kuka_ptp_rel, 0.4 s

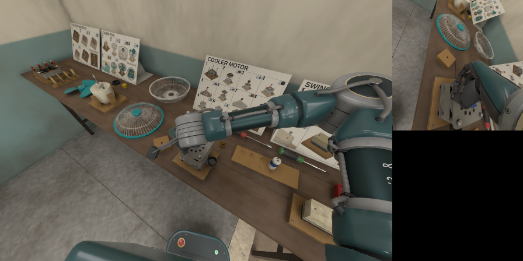R joints 99 16 -103 122 57 -67 71, 400 129 114, 4 -11 -99, 72 69 -5, 3, tips 19 33 106, 19 58 109, 6 44 65, -10 43 57, -22 41 52. Torso joints 639. Base. Camera 128 14 557, 63 13 -76, 20 -98 0

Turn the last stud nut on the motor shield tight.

PTP_REL {A1 -0.21, A2 3.55, A3 -0.29, A4 -8.54, A5 26.94, A6 16.54, A7 -53.74}
GRIP(8.8)
SET_thumb({thumb_x 0.2, thumb_y 3.2, thumb_z -1.4})
SET_index({index_x -1.5, index_y 2.1, index_z -0.8})
SET_middle({middle_x 0.0, middle_y -0.3, middle_z 5.5})
SET_ring({ring_x 0.1, ring_y -1.2, ring_z 5.0})
SET_little({little_x -0.2, little_y 0.1, little_z 1.9})
SET_torso({t1 2.0})
SET_base({forward 0.0, left -0.1, turn_left 0.00})
